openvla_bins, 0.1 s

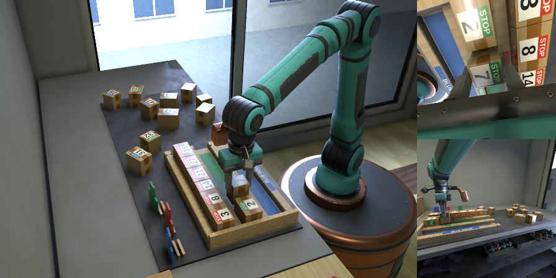R 84 128 1142, -1 83 56, -93 20 -31, 49. Camera 852, 0 -83 -56

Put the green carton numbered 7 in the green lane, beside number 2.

128 129 128 128 128 128 108
